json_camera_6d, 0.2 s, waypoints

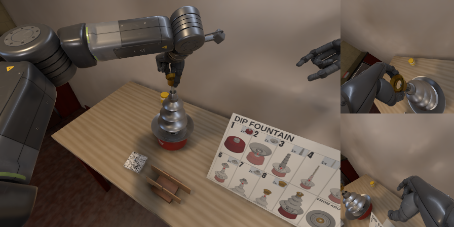R 387 -125 436, -65 45 61, 18 -69 70, 40, tips 15 8 124, 15 84 125, 6 44 74, -10 40 66, -21 39 60. L 10 -120 550, -3 70 72, 33 68 -65, 34, tips 15 -23 124, 25 -72 125, 6 -71 125, -10 -42 56, -22 -41 51. Base. Head 11 45. Camera 661, 0 -71 -70
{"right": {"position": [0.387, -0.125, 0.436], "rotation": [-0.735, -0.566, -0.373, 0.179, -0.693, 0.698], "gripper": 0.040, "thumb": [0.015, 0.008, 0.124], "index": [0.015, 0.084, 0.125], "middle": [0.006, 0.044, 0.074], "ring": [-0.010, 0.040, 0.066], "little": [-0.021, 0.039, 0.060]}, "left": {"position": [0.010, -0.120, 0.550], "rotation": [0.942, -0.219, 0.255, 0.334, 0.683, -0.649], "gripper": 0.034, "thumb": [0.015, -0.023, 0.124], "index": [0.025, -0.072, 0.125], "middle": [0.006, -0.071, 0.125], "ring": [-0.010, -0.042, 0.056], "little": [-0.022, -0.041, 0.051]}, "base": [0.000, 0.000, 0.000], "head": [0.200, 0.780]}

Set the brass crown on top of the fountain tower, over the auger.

{"right": {"position": [0.387, -0.125, 0.436], "rotation": [-0.739, -0.558, -0.377, 0.165, -0.693, 0.702], "gripper": 0.040, "thumb": [0.015, 0.010, 0.124], "index": [0.015, 0.084, 0.125], "middle": [0.006, 0.044, 0.074], "ring": [-0.010, 0.041, 0.064], "little": [-0.021, 0.039, 0.060]}, "left": {"position": [0.012, -0.106, 0.562], "rotation": [0.942, -0.215, 0.259, 0.334, 0.688, -0.645], "gripper": 0.020, "thumb": [0.018, -0.049, 0.117], "index": [0.022, -0.057, 0.122], "middle": [0.006, -0.058, 0.121], "ring": [-0.011, -0.042, 0.056], "little": [-0.021, -0.041, 0.051]}, "base": [0.000, 0.000, 0.000], "head": [0.200, 0.780]}
